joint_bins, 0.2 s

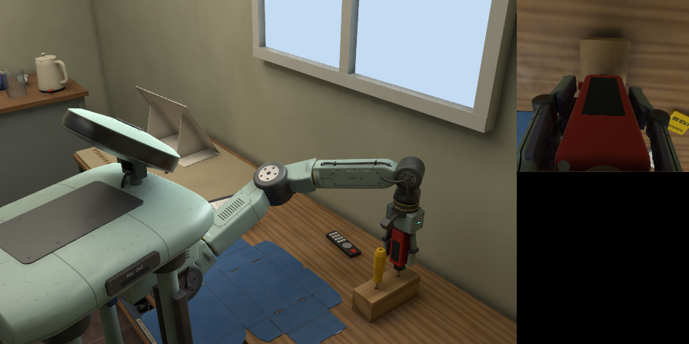R joints 8 115 90 65 -112 -100 -60, 669 -411 145, 0 0 -100, -25 -97 0, 57. Torso joints 562. Base. Camera -437 -837 980, 69 57 -45, 62 -78 -3

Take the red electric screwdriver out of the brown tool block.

128 128 128 128 128 128 128 67 128 128 128 128
